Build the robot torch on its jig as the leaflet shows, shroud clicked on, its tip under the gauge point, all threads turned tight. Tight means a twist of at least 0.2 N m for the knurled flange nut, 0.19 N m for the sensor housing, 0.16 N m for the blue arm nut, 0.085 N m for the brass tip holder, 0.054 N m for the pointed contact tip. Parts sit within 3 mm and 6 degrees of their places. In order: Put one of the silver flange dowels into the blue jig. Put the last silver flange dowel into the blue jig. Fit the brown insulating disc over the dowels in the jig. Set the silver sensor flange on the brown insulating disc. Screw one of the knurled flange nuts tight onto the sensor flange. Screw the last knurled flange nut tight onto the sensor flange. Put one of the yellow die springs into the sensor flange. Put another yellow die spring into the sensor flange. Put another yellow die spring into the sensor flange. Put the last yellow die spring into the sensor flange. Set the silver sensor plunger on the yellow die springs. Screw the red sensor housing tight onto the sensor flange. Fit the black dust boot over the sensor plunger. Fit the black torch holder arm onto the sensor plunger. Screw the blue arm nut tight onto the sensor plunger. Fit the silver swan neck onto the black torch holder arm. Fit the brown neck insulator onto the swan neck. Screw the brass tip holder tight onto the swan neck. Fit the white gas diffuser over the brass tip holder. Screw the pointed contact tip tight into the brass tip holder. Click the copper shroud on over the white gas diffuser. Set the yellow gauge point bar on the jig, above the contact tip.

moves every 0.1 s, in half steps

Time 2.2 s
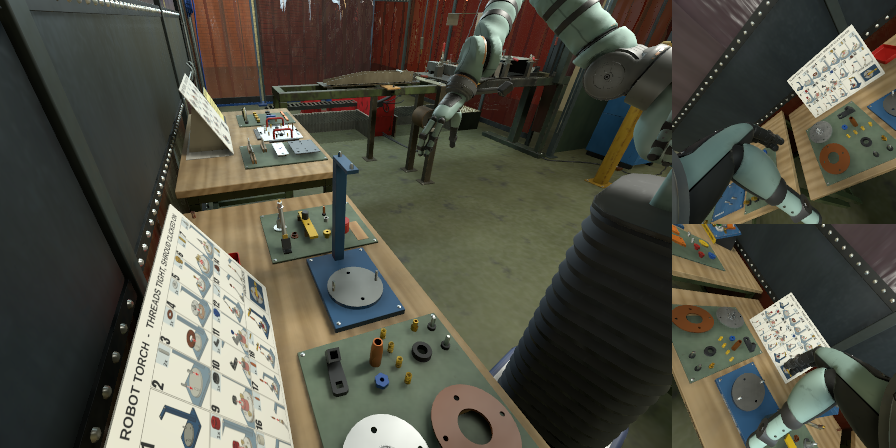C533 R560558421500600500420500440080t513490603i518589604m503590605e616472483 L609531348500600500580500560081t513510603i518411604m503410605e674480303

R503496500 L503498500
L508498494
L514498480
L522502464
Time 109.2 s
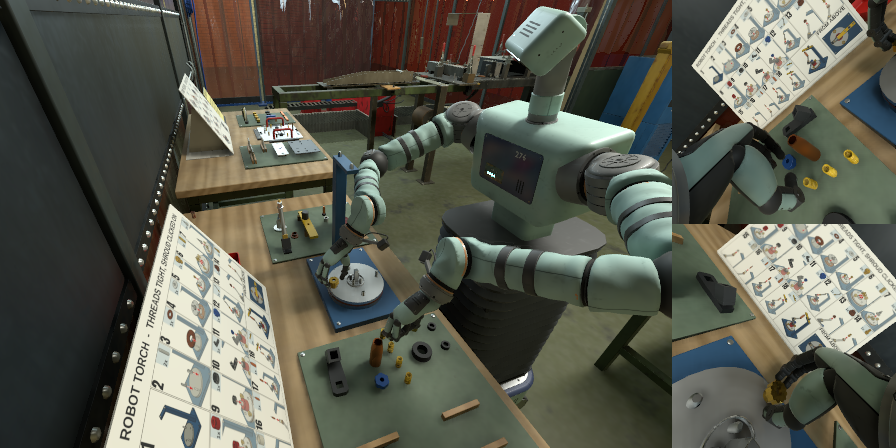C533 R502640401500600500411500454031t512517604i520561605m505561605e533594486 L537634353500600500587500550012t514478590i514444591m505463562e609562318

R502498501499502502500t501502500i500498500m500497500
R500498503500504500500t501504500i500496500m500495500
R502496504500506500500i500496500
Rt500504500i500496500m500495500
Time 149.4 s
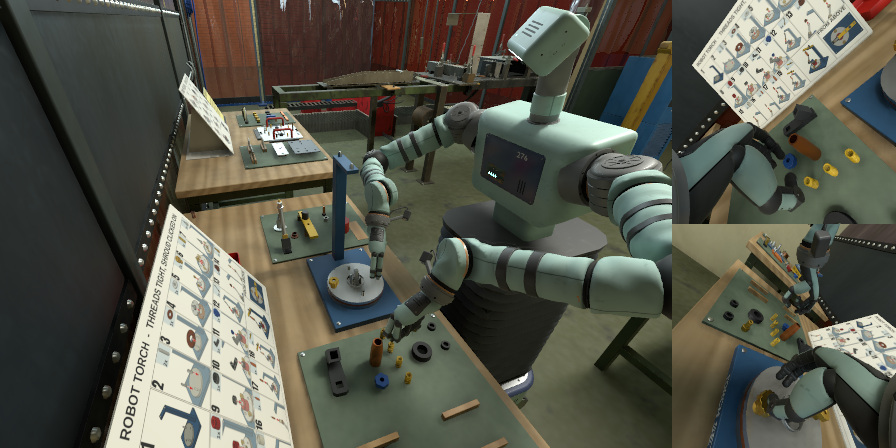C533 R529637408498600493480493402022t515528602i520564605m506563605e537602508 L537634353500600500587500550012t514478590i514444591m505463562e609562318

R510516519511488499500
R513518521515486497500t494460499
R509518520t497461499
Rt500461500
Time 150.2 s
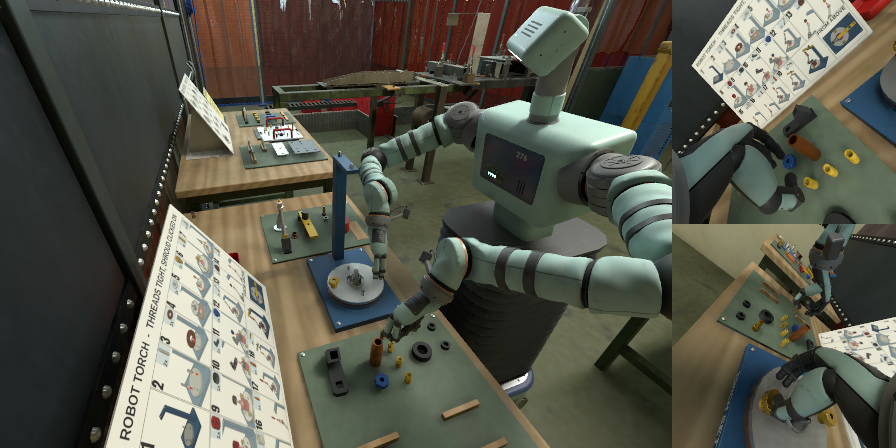C533 R531638409500600500487500401019t510531599i520564605m506563605e535599506 L537634353500600500587500550012t514478590i514444591m505463562e609562318

Rt508467503
Rt509468503
Rt508469503
Rt508470503
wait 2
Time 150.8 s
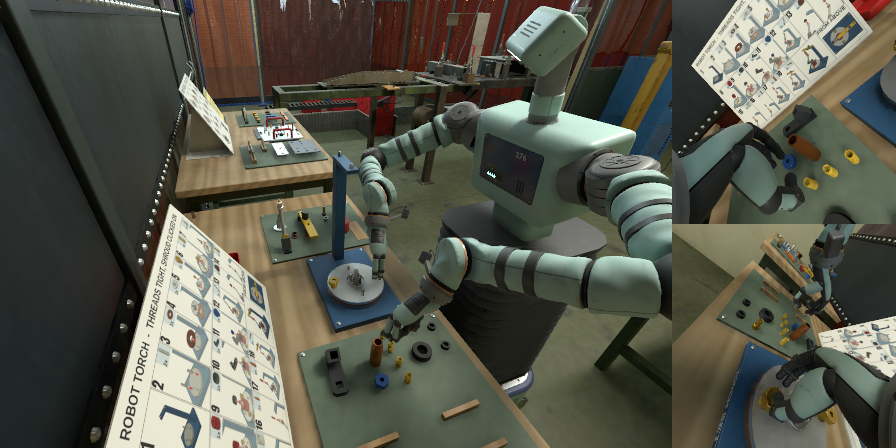C533 R530638409500600500487500401019t512531597i520564605m506563605e535599506 L537634353500600500587500550012t514478590i514444591m505463562e609562318

hold
R520504501490510502500
R527498489481522505500
R522498482475526505500t510474504
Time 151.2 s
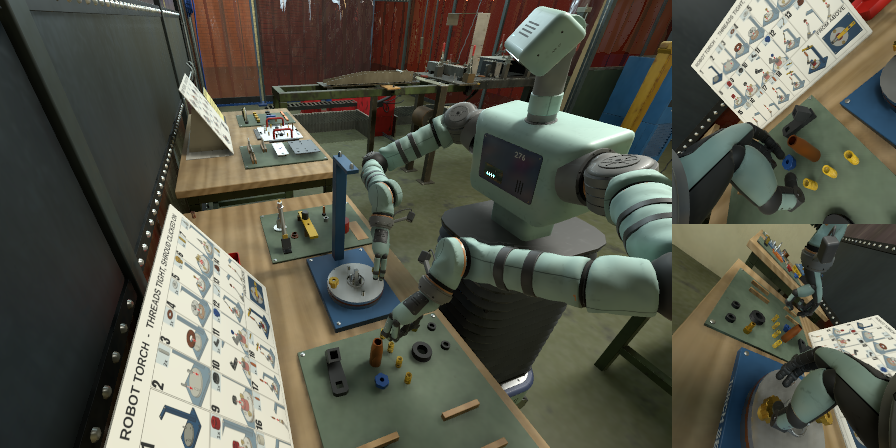C533 R531637406496599491477490403029t506522599i520564605m506563605e537603507 L536634353500600500587500550012t514478590i514444591m505463562e609562318

R511498480473524504500
R500502482482516503500
R493506484492510501500t517486502
R485508490t517491502
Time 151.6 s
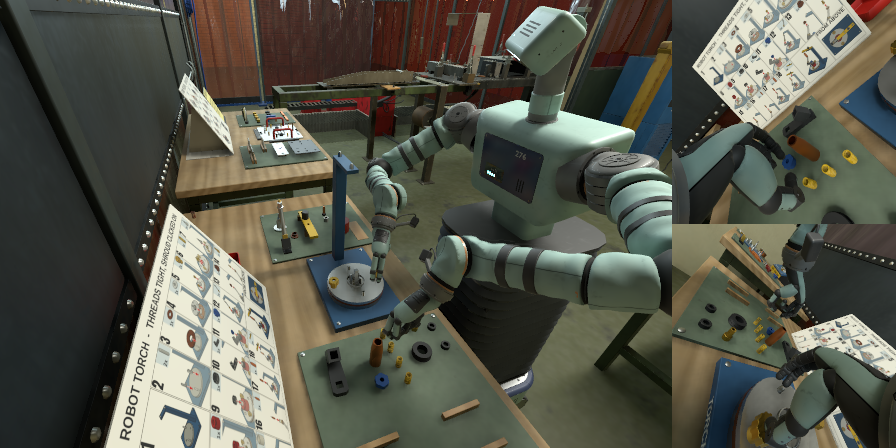C533 R529636402493598481468480407044t507506601i520564605m506563605e541608505 L537633354500600500587500550012t514478590i514444591m505463562e609562318

R480510499t516496502
R483512512t514500501
R488512521t509503501
R497512526t505503501
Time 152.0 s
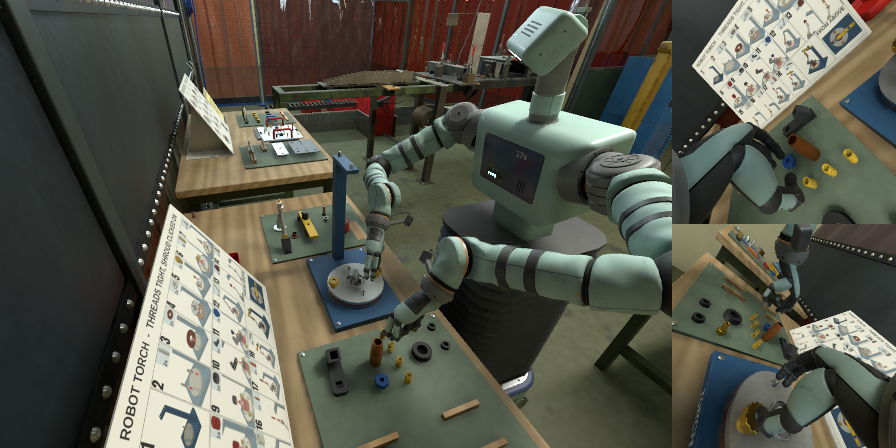C533 R526636404493598482467481408042t520509602i520564605m506563605e540607507 L537633353500600500587500550012t514478590i514444591m505463562e609562318

R507512529t502501501
R517510524t501498501
R526508516497500500500t499494502
R530506504t497490503
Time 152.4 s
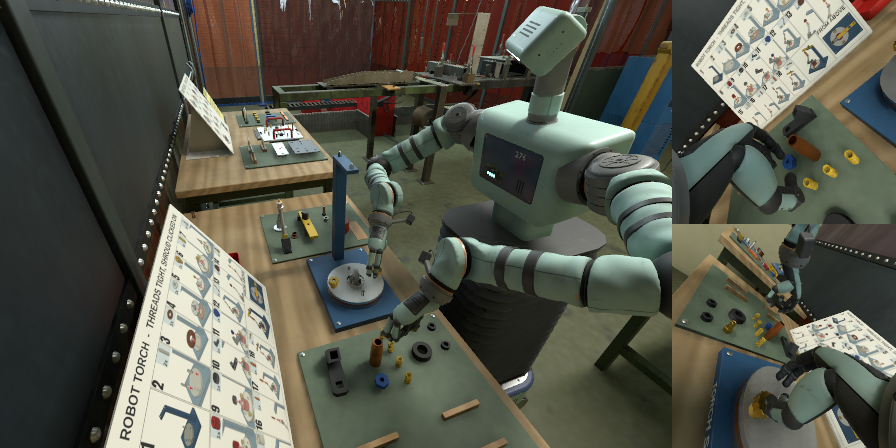C533 R529637408493598480467479408025t516525600i520564605m506563605e541608511 L536634353500600500587500550012t514478590i514444591m505463562e609562318

R532504493t498486504
R527504483t501484504
R516506477t505483504
R503508477t511484503
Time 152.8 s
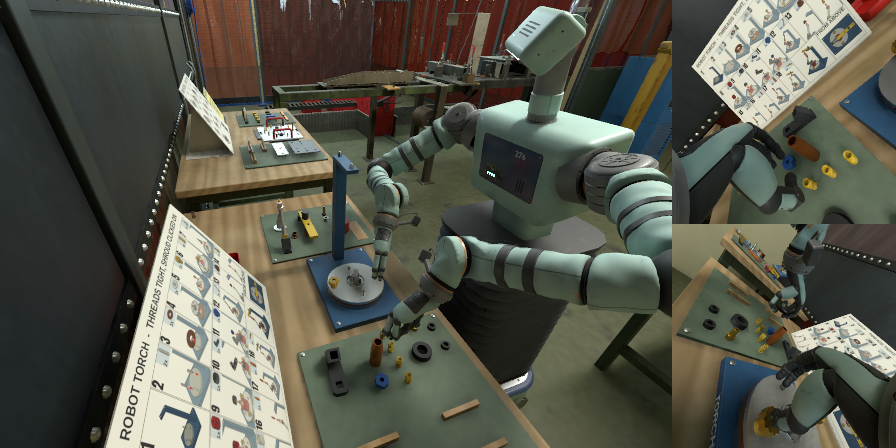C533 R531636404493598481467479408034t503516602i520564605m506563605e542609508 L537633354500600500587500550012t514478590i514444591m505463562e609562318

R491510480t515487503
R482510490t518491502
R479512501t517496502
R480514512t514500501
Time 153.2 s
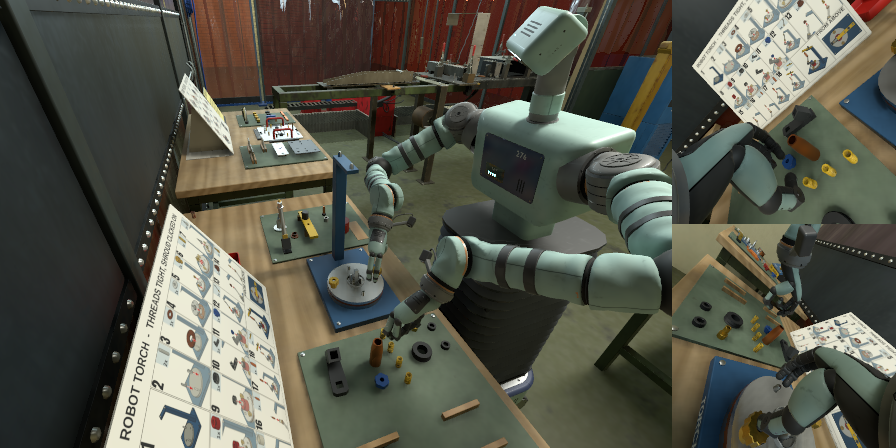C533 R527636403493598481467480408044t515507604i520564605m506563605e540607505 L537633354500600500587500550012t514478590i514444591m505463562e609562318

R488514521t510503501
R497514526t505503501
R507514526t503501501
R518514522t501497501
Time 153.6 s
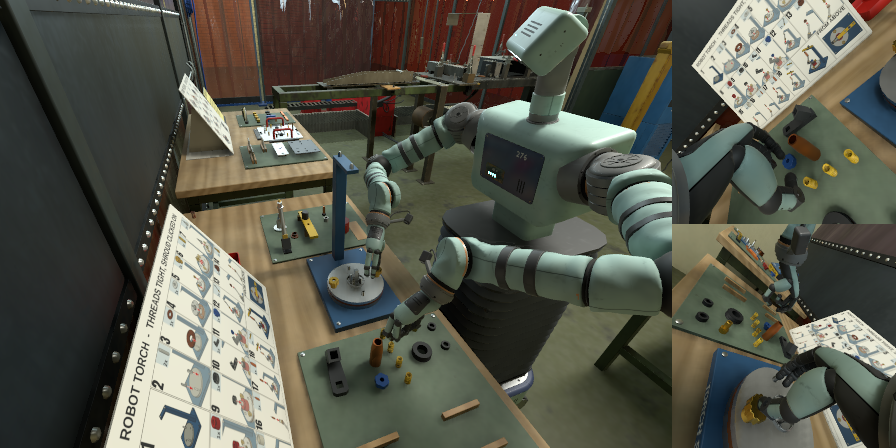C533 R527636407493598481467480408029t521522604i520564605m506563605e540607510 L537634353500600500587500550012t514478590i514444591m505463562e609562318

R526512516t499492501
R530510504t498487501
R529508493t498482502
R524508483t501479502
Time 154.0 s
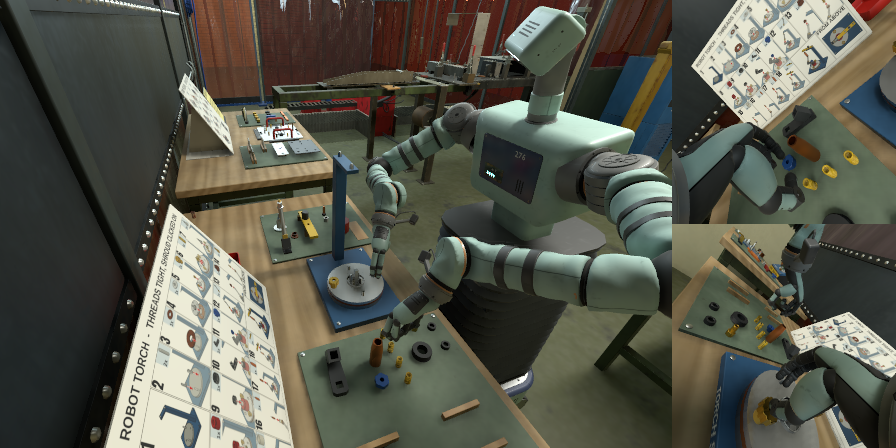C533 R531636406493598480467479408026t508525603i520564605m506563605e542609510 L536633353500600500587500550012t514478590i514444591m505463562e609562318

R516510477t506478502
R503510477t511479501
R492512481t515482501
R482514490t518487501
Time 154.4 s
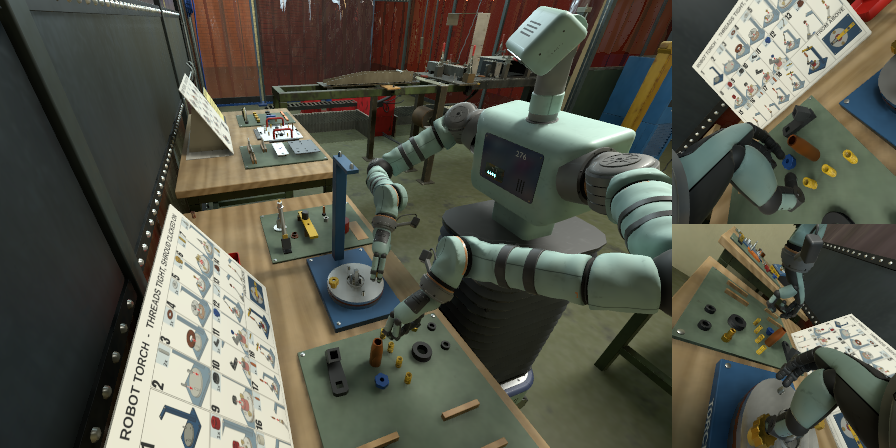C533 R530636402493598481467480408041t505510603i520564605m506563605e541609505 L537633354500600500587500550012t514478590i514444591m505463562e609562318

R479514501t518492501
R481516513t516497501
R487516523t511500501
R497516529t506500501
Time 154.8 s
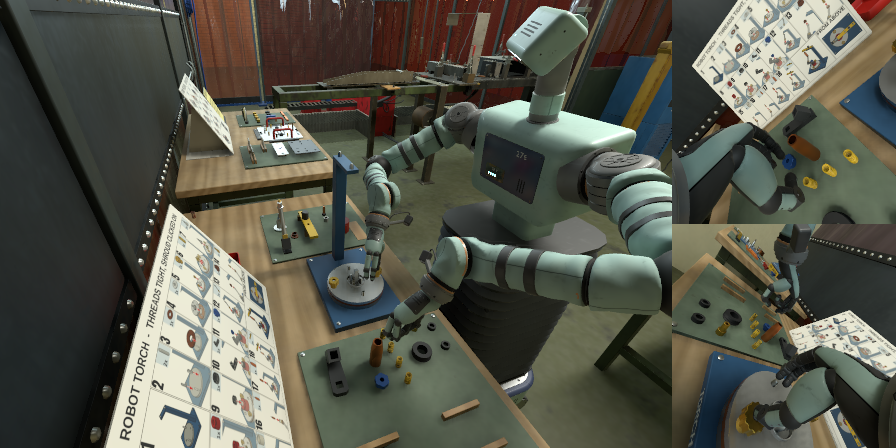C533 R526636404493598481467480408040t521511604i520564605m506563605e540607507 L537633353500600500587500550012t514478590i514444591m505463562e609562318

R508516528t504498501
R518514522t501494501
R526514516t500489501
R529512506t499484501
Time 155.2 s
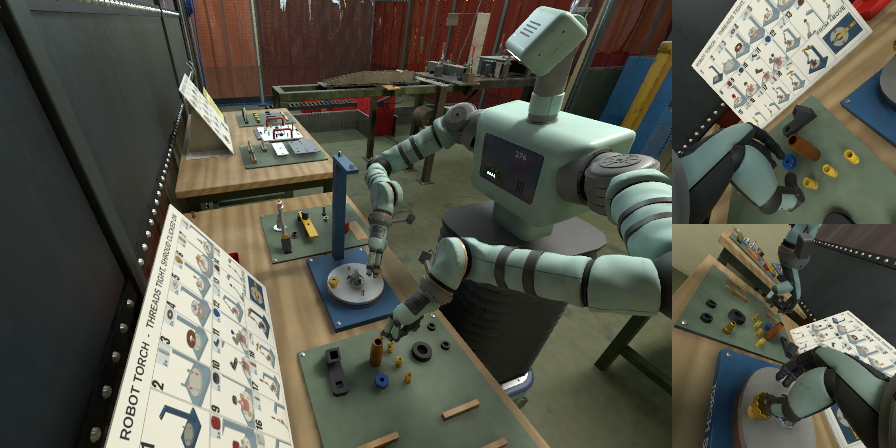C533 R529636408493598481467479408024t516527603i520564605m506563605e541608511 L536634353500600500587500550012t514478590i514444591m505463562e609562318

R531510494t499480501
R525510485t501476501
R518512478t506475501
R503512477t511476501
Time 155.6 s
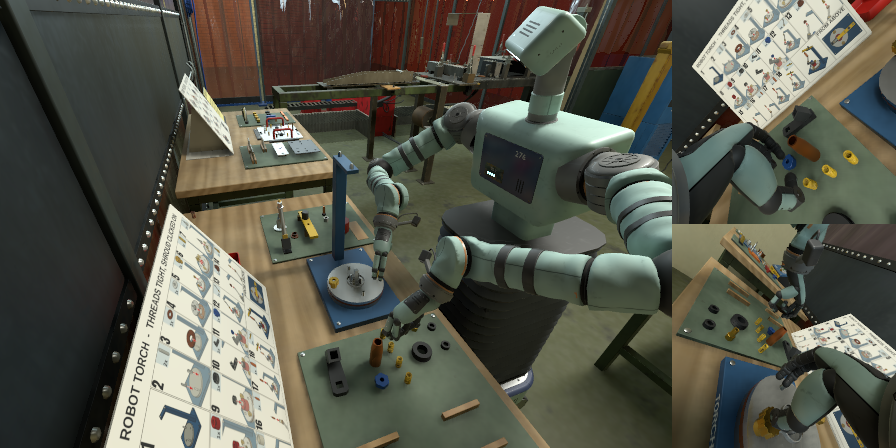C533 R531636404492598481467479408035t503516602i520564605m506563605e542609507 L537633354500600500587500550012t514478590i514444591m505463562e609562318

R492512481t515480501
R484514492t518485501
R477516502t518491501
R480518515t516496501
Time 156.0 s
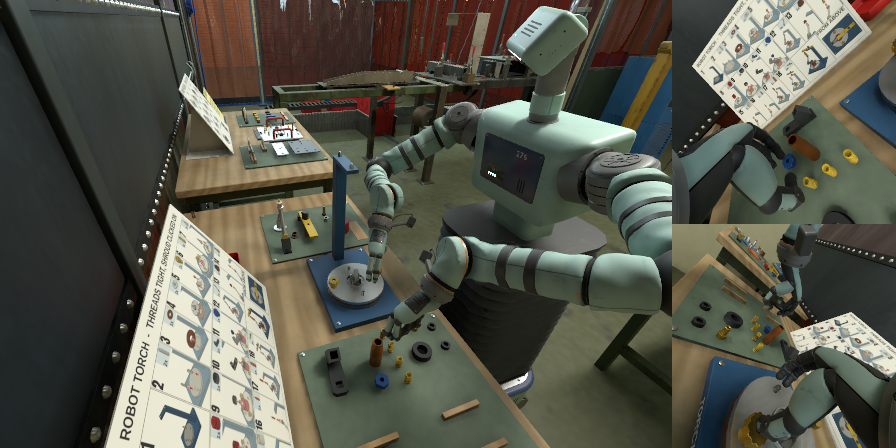C533 R527636402493598482468480407045t516505604i520564605m506563605e540607505 L537633353500600500587500550012t514478590i514444591m505463562e609562318

R488518524t511500501
R498518527t506500501
R508516528t504498500
R518516525t502494500
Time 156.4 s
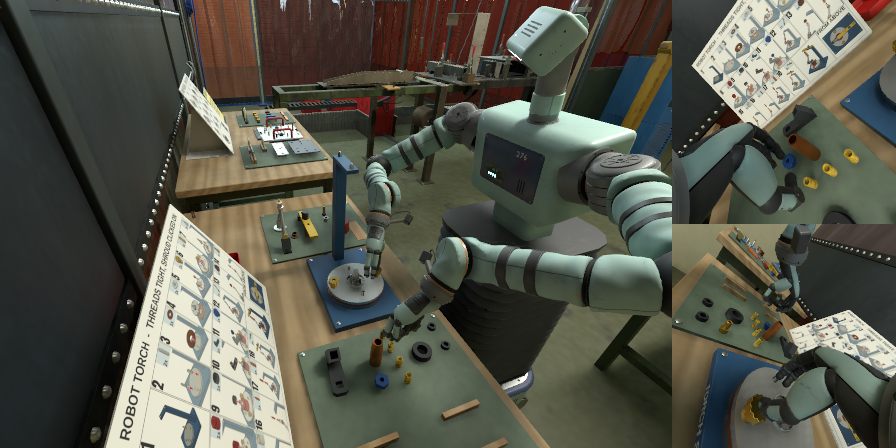C533 R527636406493598481467480408031t522519604i520564605m506563605e540607510 L537634353500600500587500550012t514478590i514444591m505463562e609562318

R526514516t500489501
R529512506t499485502
R532510495t499481502
R525510485t502478502
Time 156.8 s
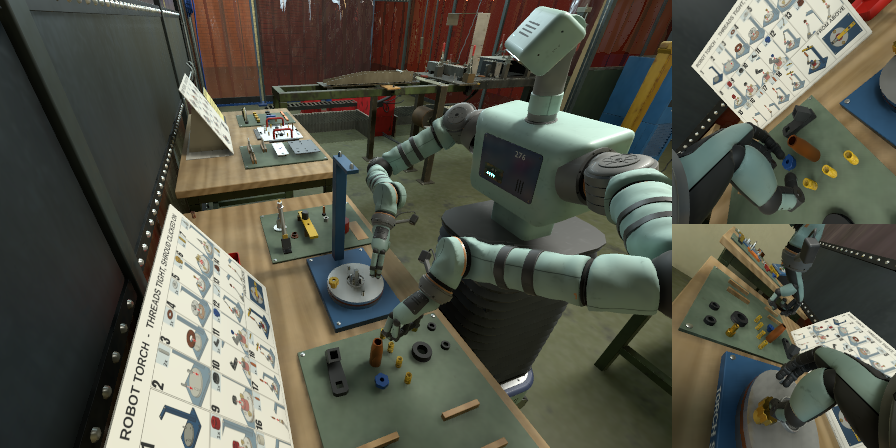C533 R530637407493598481467479408025t510526602i520564605m506563605e542609510 L536633353500600500587500550012t514478590i514444591m505463562e609562318

R516512477t506476502
R503512477t511477502
R492514481t515481502
R484516492t518485502
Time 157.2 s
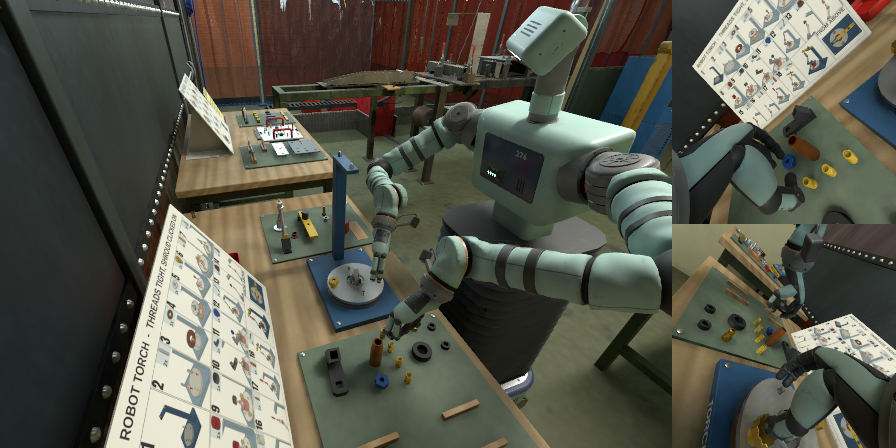C533 R530636402493598481468480408043t506508603i520564605m506563605e541609505 L537633354500600500587500550012t514478590i514444591m505463562e609562318

R479516501t519491501
R481518513t517495501
R487520523t512499501
R497518529t507499501
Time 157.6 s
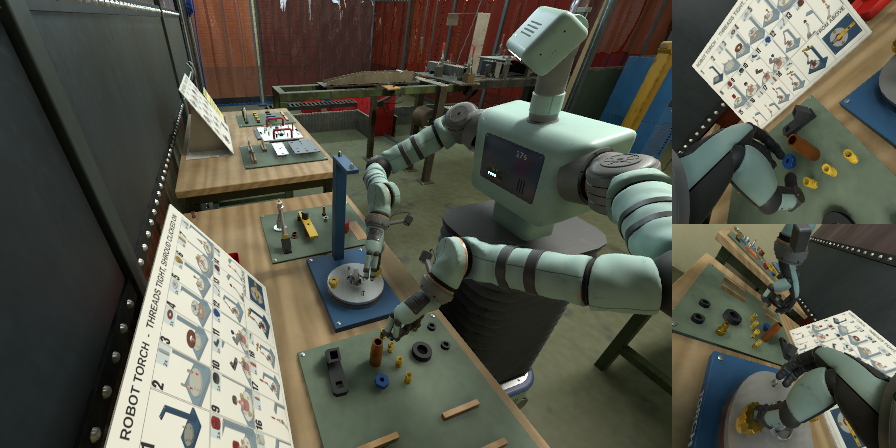C533 R526636404494598482467480408040t521510605i520564605m506563605e540607507 L537633353500600500587500550012t514478590i514444591m505463562e609562318

R507518529499500502500t502497500
R508518528506492499500t499492500
R507518524511486496500t497487501
R510518519514482496500t496482502
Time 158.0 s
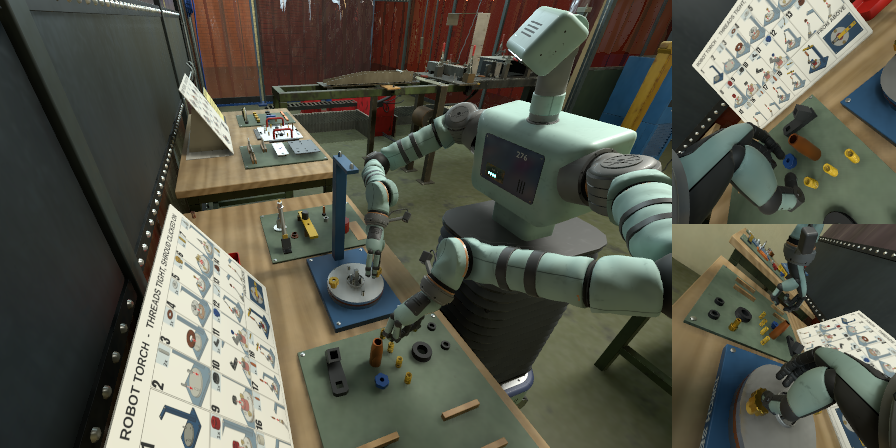C533 R527637408496599486472485405024t523527603i520564605m506563605e539604510 L537634353500600500587500550012t514478590i514444591m505463562e609562318

R514516514515482497500t494477502
R511514512510490498500t495472502
R508514512504496498500t494467502
R505512512t493464502
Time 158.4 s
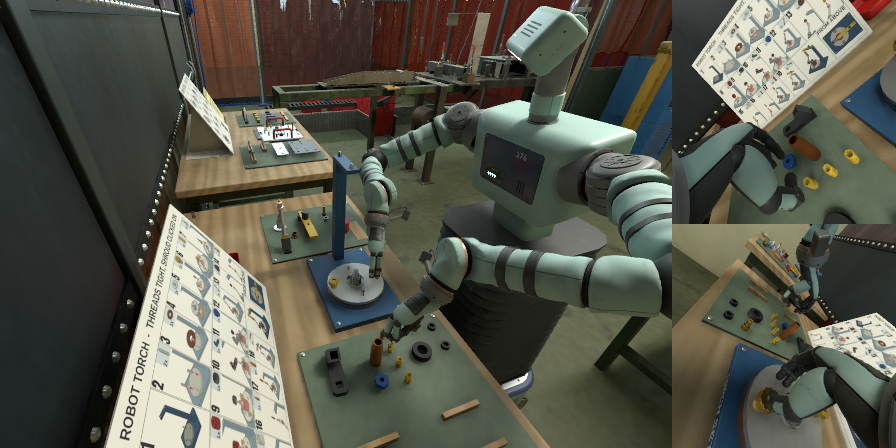C533 R529637409499600493479493402020t517531601i520564605m506563605e536601508 L537634353500600500587500550012t514478590i514444591m505463562e609562318

R503512513t493461501
Rt493459500
Rt493458499
R504514517504496501500t494458500
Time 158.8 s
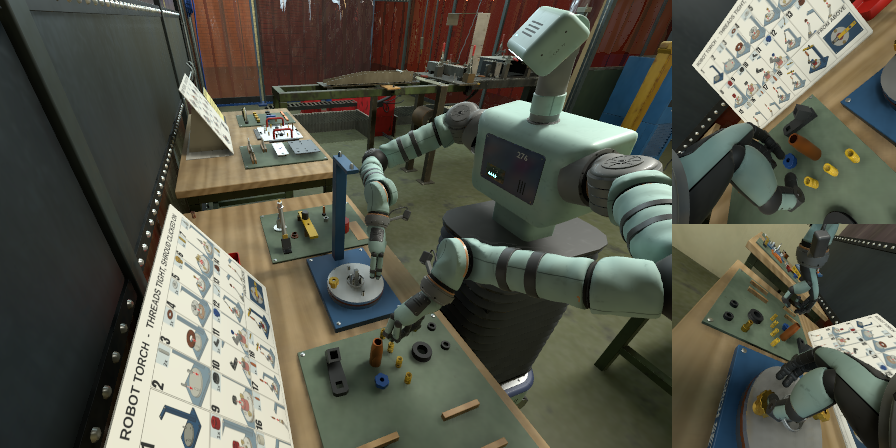C533 R529637408499600493479493402023t515528601i520564605m506563605e536601508 L537634353500600500587500550012t514478590i514444591m505463562e609562318

R512516520511488499500t495460500
R513518521513486497500t496462500
R509518520510492498500t498462500
R505516519t501463501
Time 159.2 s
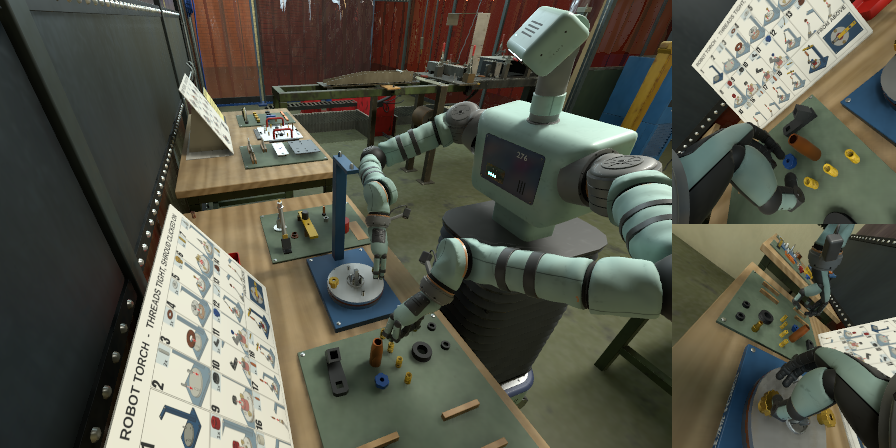C533 R531638408500600500487500401020t510531600i520564605m506563605e534598506 L537634353500600500587500550012t514478590i514444591m505463562e609562318

Rt503464501
Rt505465502
Rt506466502
Rt507467503
Rt508468503
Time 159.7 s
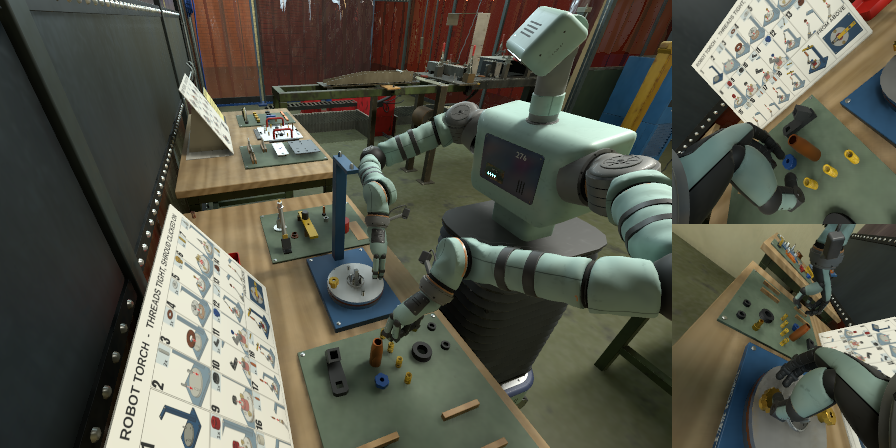C533 R531638409500600500487500401019t512532598i520564605m506563605e534598506 L537634353500600500587500550012t514478590i514444591m505463562e609562318

Rt508469504
Rt509470504
Rt509470504
Rt510470504
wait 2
R520504501489512501500
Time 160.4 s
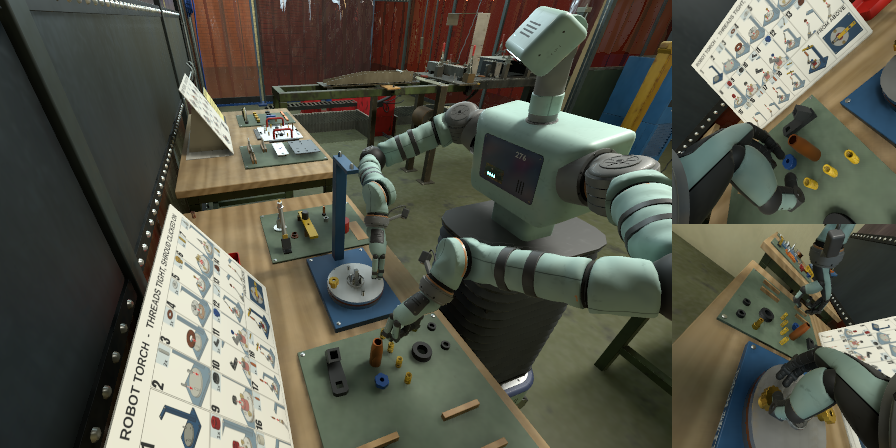C533 R530638409499600499485499401020t513531598i520564605m506563605e534598506 L537634353500600500587500550012t514478590i514444591m505463562e609562318

R530498488478522505500
R524498481475524505500
R512500479476524504500t516477503
R502502481482518503500
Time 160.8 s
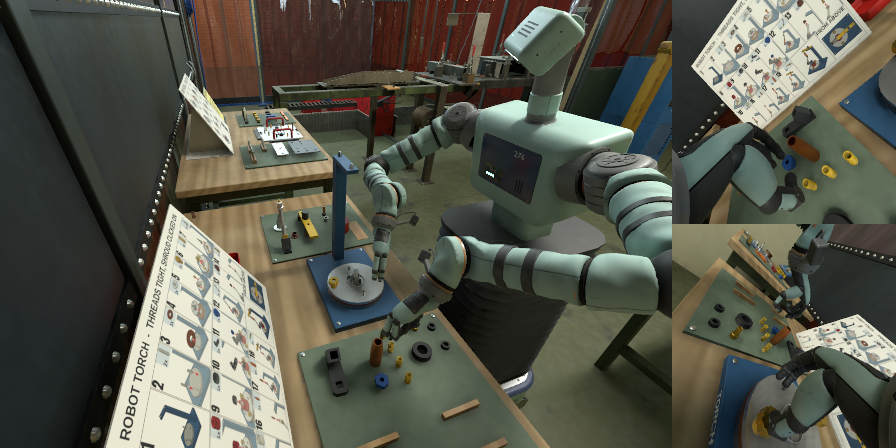C533 R531636404493598483470482407037t505514601i520564605m506563605e539606507 L536633354500600500587500550012t514478590i514444591m505463562e609562318

R494506485t519486501
R488508490496504499500t519490501
R483510499t518495501
R483512512t515499501
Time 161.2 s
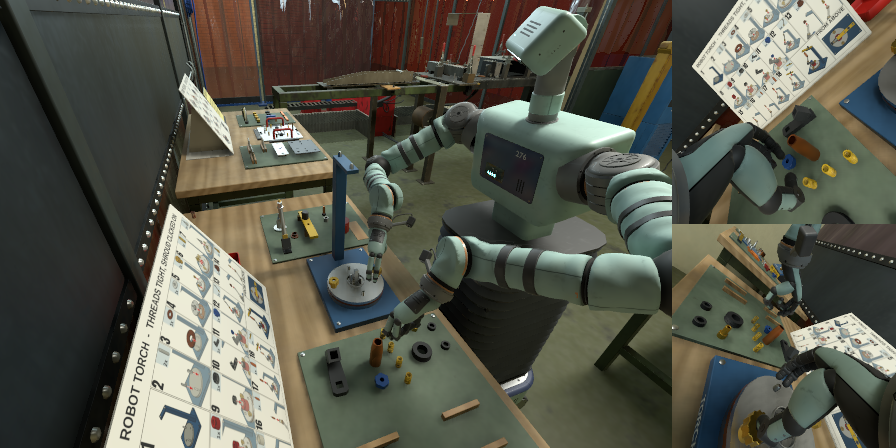C533 R527636403493598481468480407046t516505602i520564605m506563605e539606506 L537633354500600500587500550012t514478590i514444591m505463562e609562318

R488512521t511502501
R498512527t506502501
R508512528t504501501
R518510522t503497501
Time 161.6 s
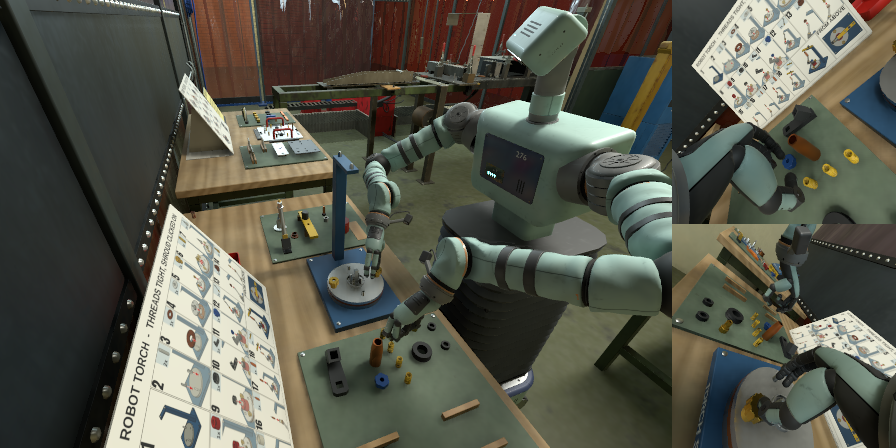C533 R527636407493598481467480408030t522520601i520564605m506563605e540606510 L537634353500600500587500550012t514478590i514444591m505463562e609562318

R526508516t501494502
R532506503t499489503
R535504492t498485503
R527506483t501483503
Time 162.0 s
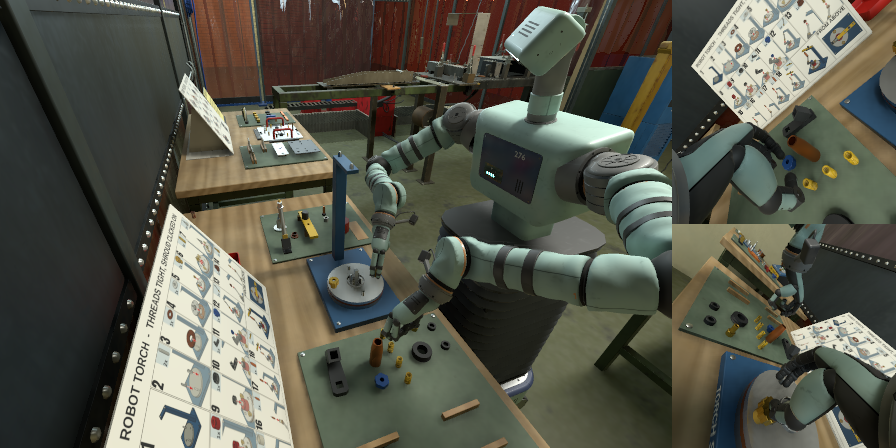C533 R531636407492598480467479408027t508524601i520564605m506563605e541608510 L536633353500600500587500550012t514478590i514444591m505463562e609562318

R516506477t506482503
R506508477t511483503
R494510479t515487503
R483510489t517491503
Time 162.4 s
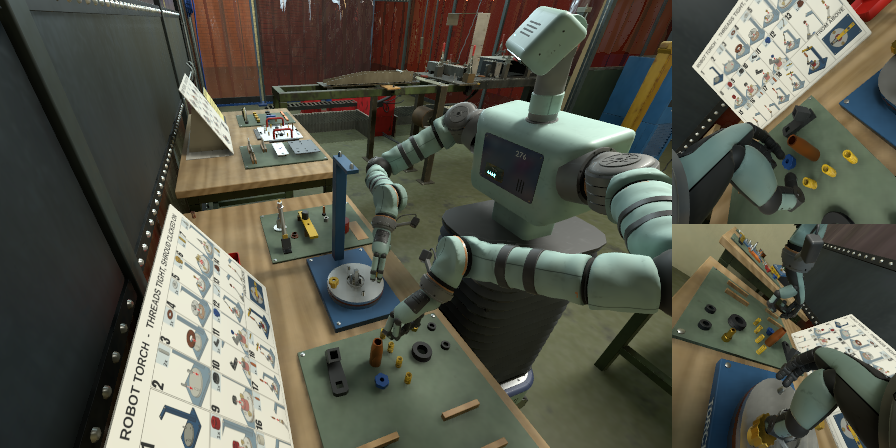C533 R530636402493598481468480407043t507508603i520564605m506563605e540607505 L537633354500600500587500550012t514478590i514444591m505463562e609562318

R479512501t518496502
R481514513t515500501
R488516521t511503501
R497514526t506503501
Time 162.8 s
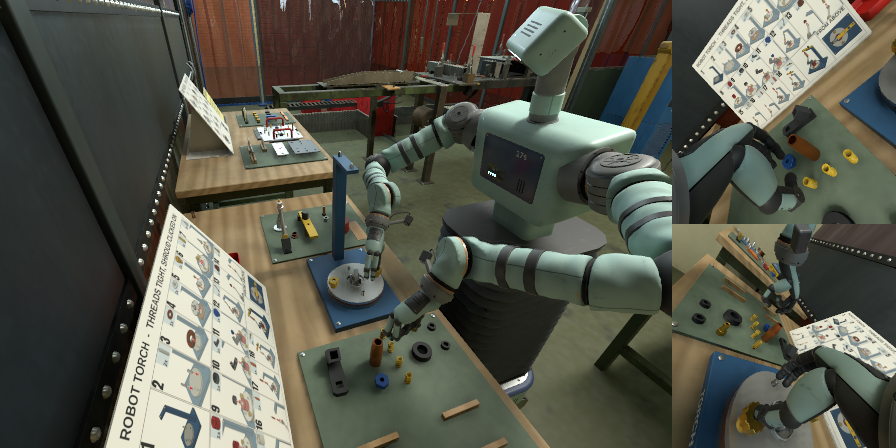C533 R526636404493598481468480408040t521511605i520564605m506563605e539606507 L537633353500600500587500550012t514478590i514444591m505463562e609562318

R508514528t504501501
R518514522t501496500
R526512516t500491501
R530510504t499486501
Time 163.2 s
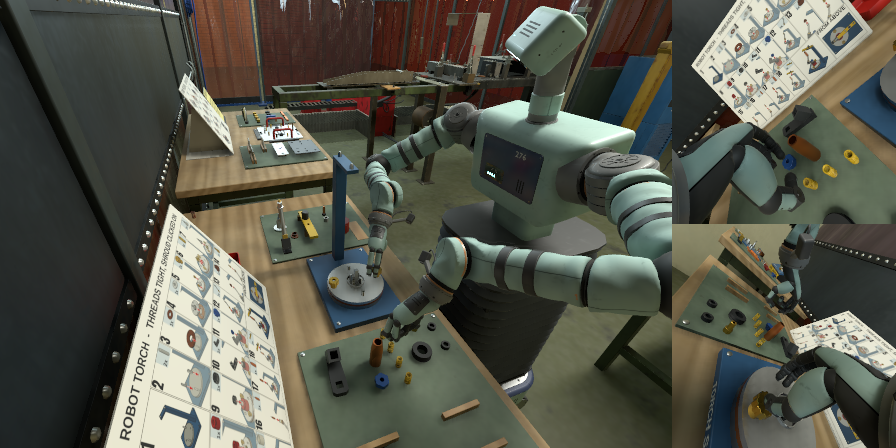C533 R529636408493598481467479408024t516527603i520564605m506563605e540607511 L536634353500600500587500550012t514478590i514444591m505463562e609562318

R532508493t498481502
R525508482t501478502
R516510477t506477502
R503510477t511479501
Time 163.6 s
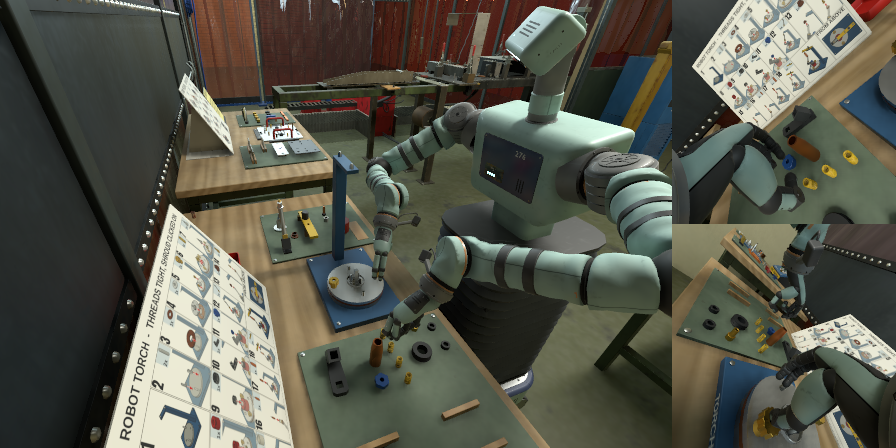C533 R531636404492598481468479408034t503516603i520564605m506563605e541608508 L537633354500600500587500550012t514478590i514444591m505463562e609562318

R492512481t515482501
R482514490t518487501
R477514502t518492501
R480516515t516497501
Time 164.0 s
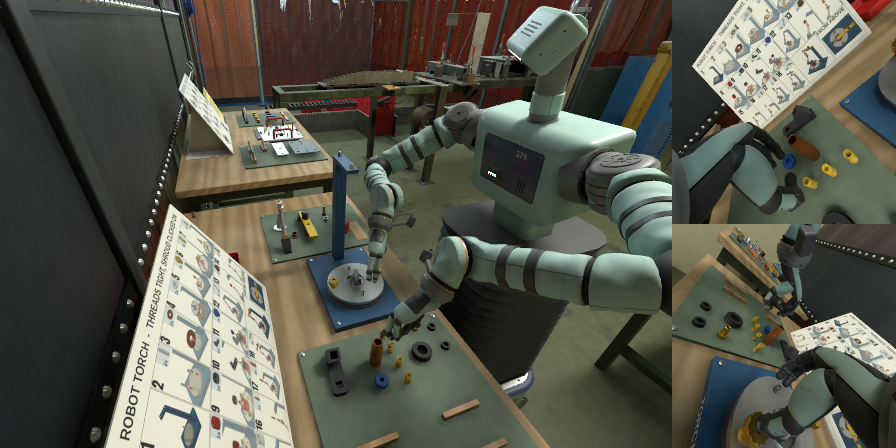C533 R527636403493598481468480407045t516506604i520564605m506563605e539606505 L537633353500600500587500550012t514478590i514444591m505463562e609562318

R488516524t511500501
R498516527t506500501
R508516528t501498500
R519514524t498494500
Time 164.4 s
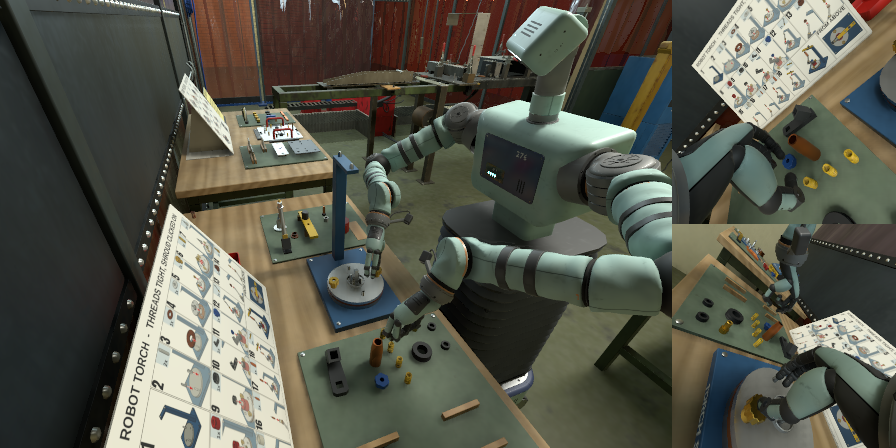C533 R527636407493598481467480408029t521521604i520564605m506563605e540606510 L537634353500600500587500550012t514478590i514444591m505463562e609562318

R524514517t497489501
R529510506t499484502
R531510494t499480502
R525510485t502477502
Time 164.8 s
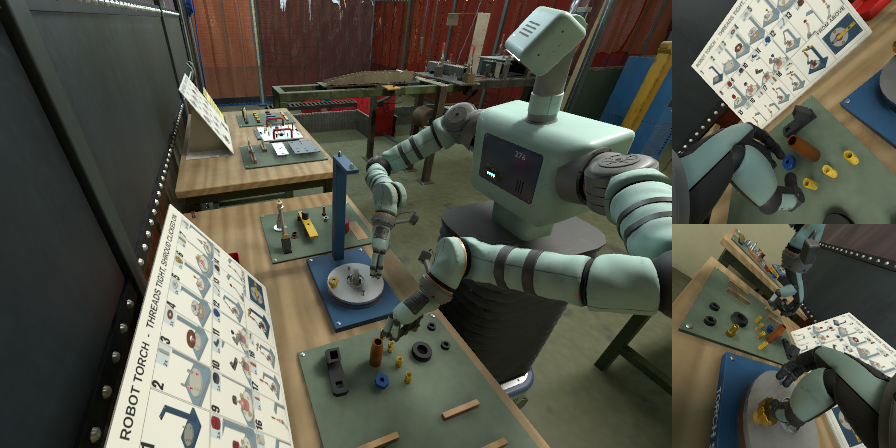C533 R531636406492598480467479408026t508525602i520564605m506563605e541608510 L536633353500600500587500550012t514478590i514444591m505463562e609562318

R515510479t507476502
R503512477t512477502
R492514481t516480501
R484514492t518485501
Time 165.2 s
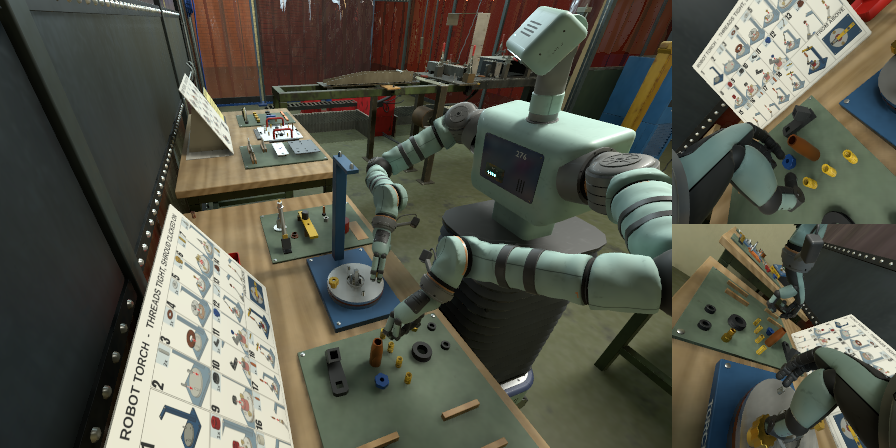C533 R530636402492598481468480408042t505509603i520564605m506563605e540608505 L537633354500600500587500550012t514478590i514444591m505463562e609562318

R479516504t519491501e498498506
R480518515t517495501e500500518
R487518523t512498500
R498518527t507498500
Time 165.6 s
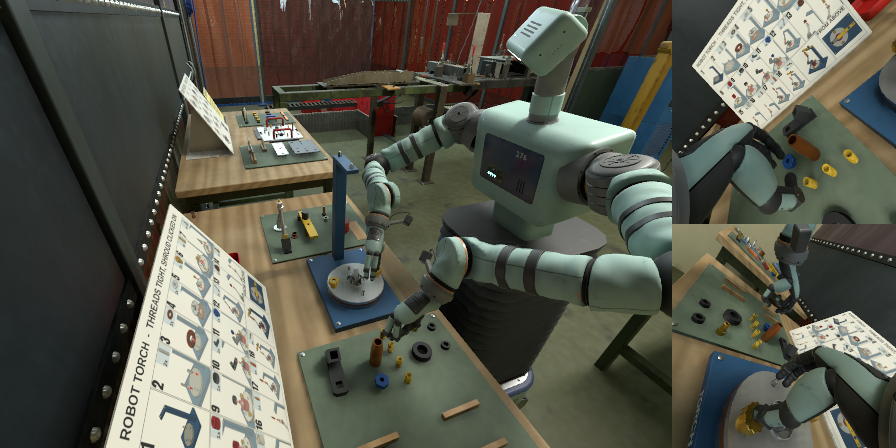C533 R526636404493598481468480407040t521510605i520564605m506563605e538605507 L537633353500600500587500550012t514478590i514444591m505463562e609562318

R510518529t502496500
R519516524t499493501
R524514517t498488501
R529512506t499483502
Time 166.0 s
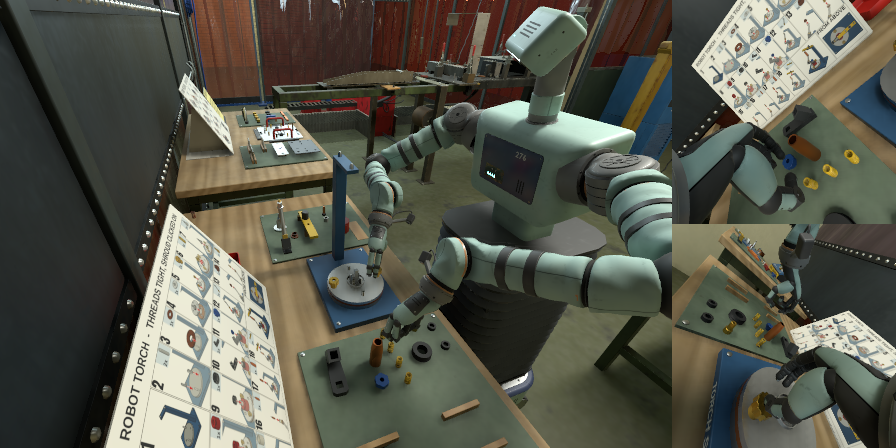C533 R529636408493598481467479408024t516526603i520564605m506563605e540606511 L537634353500600500587500550012t514478590i514444591m505463562e609562318

R531512494t500478502
R525512485t503476502
R516512480t507474502
R503514477t512475501
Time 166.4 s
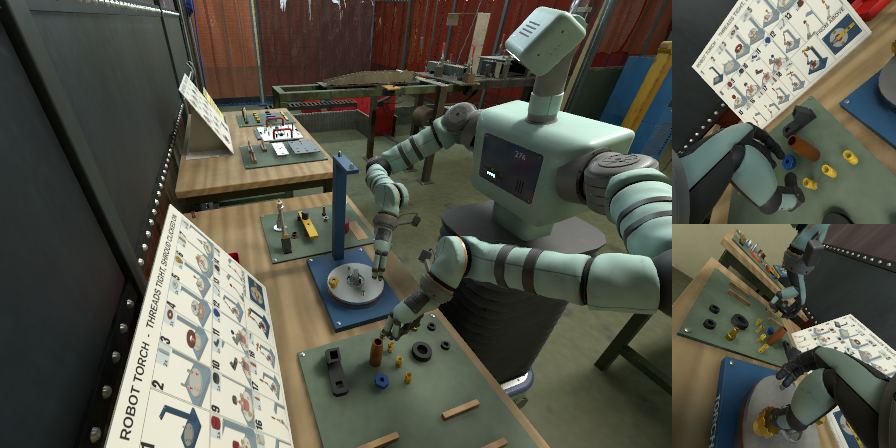C533 R531636404492598481468479408034t503517603i520564605m506563605e540608508 L537633354500600500587500550012t514478590i514444591m505463562e609562318

R492514481t516478501
R484516492t519483500
R477518502t519489500
R480518515t517494500
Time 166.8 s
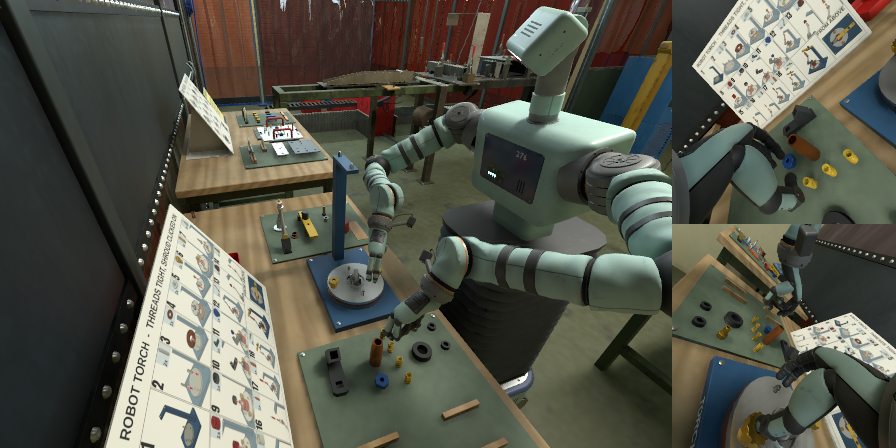C533 R528636402493598482468480407046t514505604i520564605m506563605e539606505 L537633353500600500587500550012t514478590i514444591m505463562e609562318

R488518524t512498500
R500518528t507498500
R507518529497500500500t505496501
R508518528504494498500t502493501
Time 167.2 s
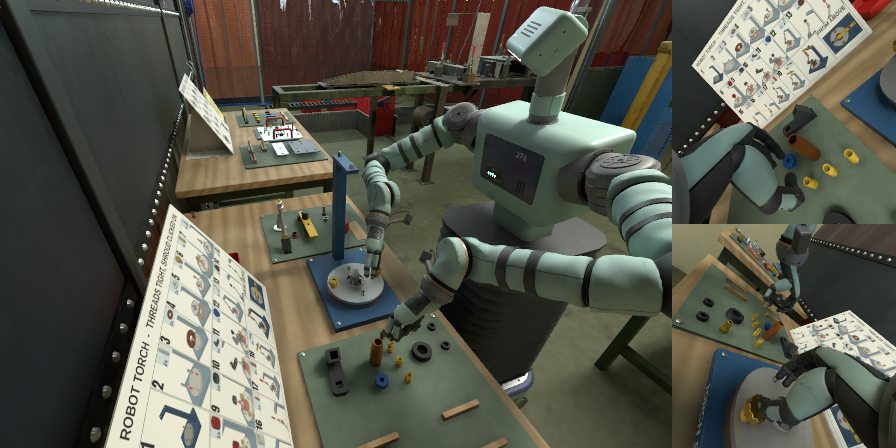C533 R527636407494598482468481407030t523521604i520564605m506563605e539605510 L537634353500600500587500550012t514478590i514444591m505463562e609562318

R507518526513486497500t500488501
R510518519515482497500t498482502
R514516514515482497500t496477502
R513514513510488498500t495472503
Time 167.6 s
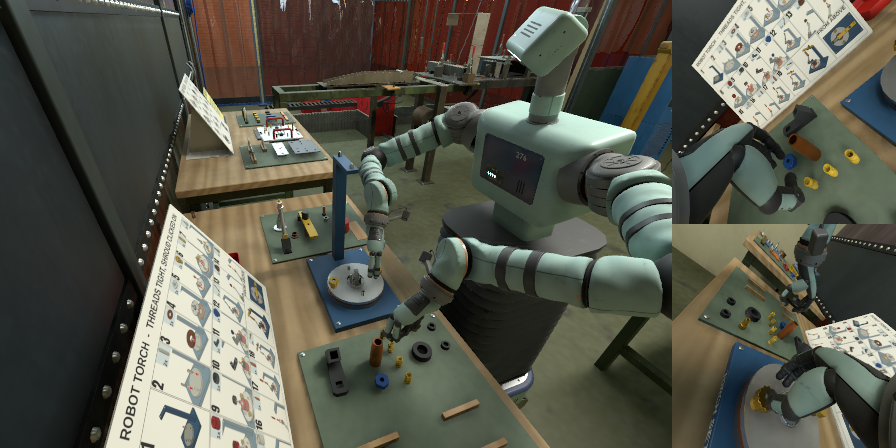C533 R528637409497600492478491403020t520530601i520564605m506563605e535600509 L537634353500600500587500550012t514478590i514444591m505463562e609562318

R508512512504496498500t493468503
Rt492465502
Rt492462501
Rt492459500
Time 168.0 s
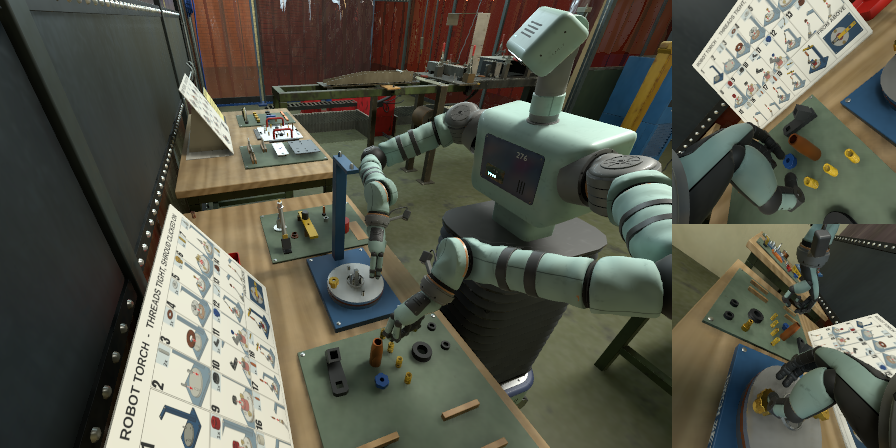C533 R529637408498600493480493402022t516529601i520564605m506563605e535599508 L537633353500600500587500550012t514478590i514444591m505463562e609562318

Rt493459500
R503514518504496501500t493459500
R512516520511488499500t493460499
R513518521514486496500t494461500
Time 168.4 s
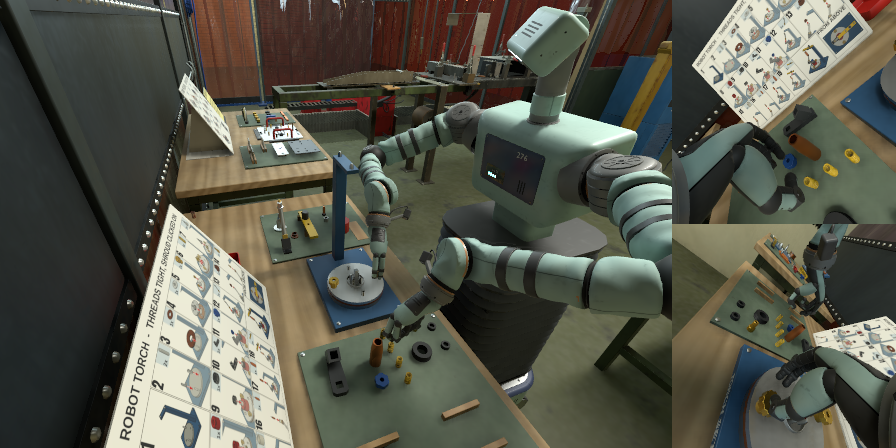C533 R530637408499600496484496401021t512530601i520564605m506563605e534598507 L537634353500600500587500550012t514478590i514444591m505463562e609562318

Rt497461500
Rt501462501
Rt502463501
R503514518t504464502
